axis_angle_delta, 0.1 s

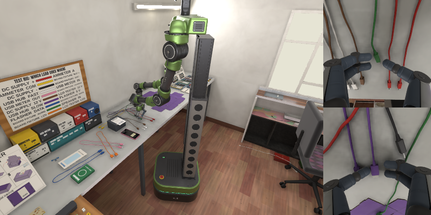R 424 -299 802, 1 -7 -100, 37 -93 7, 27, tips 0 -23 129, 12 22 130, -12 22 131. L 383 -88 822, 1 4 -100, -60 -80 -4, 22, tips 0 20 130, 12 -19 130, -12 -19 131. Base. Camera 85 1298 1757, 6 -86 -50, -100 -8 2

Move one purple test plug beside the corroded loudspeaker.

right position: -0.1 0.0 -0.9; rotation: -0.52 -0.86 0.02 0.1; gripper: 2.8; thumb: 0.0 -0.1 0.1; index: 0.0 0.0 0.0; middle: 0.0 0.0 0.0
left position: 0.2 2.8 4.4; rotation: 0.02 0.02 1.00 2.0; thumb: 0.0 0.1 0.0; index: 0.0 0.0 0.0; middle: 0.0 0.0 0.0
base: 0.0 0.0 0.0
